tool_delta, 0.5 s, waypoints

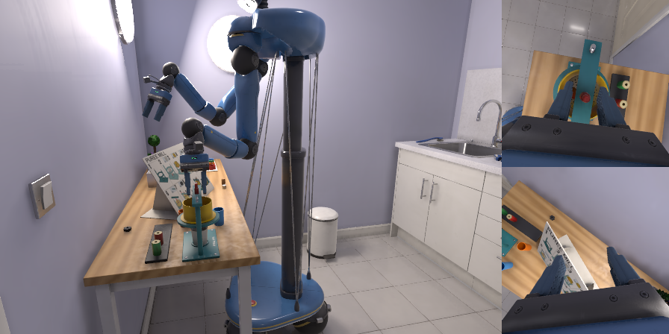R -446 104 1334, -39 87 -29, -82 -18 55, 70. L -189 324 936, 9 88 -46, -98 0 -18, 42. Base. Camera 526, -1 25 97, 100 2 0

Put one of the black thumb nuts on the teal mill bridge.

R500500500 L529510441495497484500 B500500500
